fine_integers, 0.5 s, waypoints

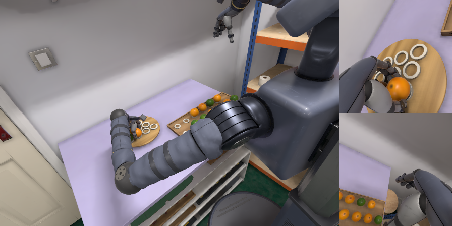R 500 -60 453, 0 0 -100, 100 0 0, 96, tips 15 -12 123, 21 106 124, 4 106 125, -13 107 122, -28 104 102. L 544 436 48, 0 0 -100, -91 42 0, 45, tips 14 -16 124, 24 -76 126, 6 -76 126, -10 -43 56, -22 -41 51. Base. Camera -197 464 706, 75 -23 -62, -38 -92 -11
50007,-5956,45300,22216,22212,-10,9600,1494,-1204,12306,2112,10566,12424,394,10634,12532,-1255,10669,12162,-2816,10436,10223,54427,43602,4753,-16845,26511,45,4462,1442,-1636,12449,2367,-7584,12558,620,-7611,12573,-1046,-4251,5605,-2211,-4148,5078,0,0,0

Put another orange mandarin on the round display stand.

50011,-5969,45295,22224,22204,-5,9600,1492,-1200,12307,2112,10562,12425,393,10631,12533,-1256,10666,12164,-2816,10434,10224,54436,43544,5874,-16850,26507,57,5610,1444,-1110,12439,2371,-8214,12552,623,-8200,12569,-1046,-4151,6005,-2211,-4048,5378,0,1,-3
